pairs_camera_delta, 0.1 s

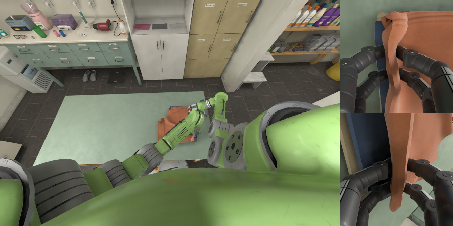R 161 -9 918, -72 34 60, -69 -31 -66, 3, tips 19 -6 146, 18 13 145, -18 9 148, -18 -9 146. L 163 141 836, 10 44 89, -99 7 8, 3, tips 17 4 146, 18 -16 146, -18 -13 146, -18 7 146. Base. Head -12 63. Camera 870, 0 -45 -89

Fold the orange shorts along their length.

R: position x=+6 y=-1 z=+3 rotation rx=+0.5 ry=-0.6 rz=+0.9 grip=-3 thumb thumb_x=-1 thumb_y=+27 thumb_z=-18 index index_x=+0 index_y=-36 index_z=-22 middle middle_x=+0 middle_y=-42 middle_z=-31 ring ring_x=+0 ring_y=+37 ring_z=-25 | L: position x=+6 y=+0 z=+5 rotation rx=-0.1 ry=+0.4 rz=-0.2 grip=-3 thumb thumb_x=+1 thumb_y=-27 thumb_z=-17 index index_x=+0 index_y=+39 index_z=-24 middle middle_x=+0 middle_y=+40 middle_z=-27 ring ring_x=+0 ring_y=-38 ring_z=-28 | base forward=+0 left=+0 turn_left=+0.0
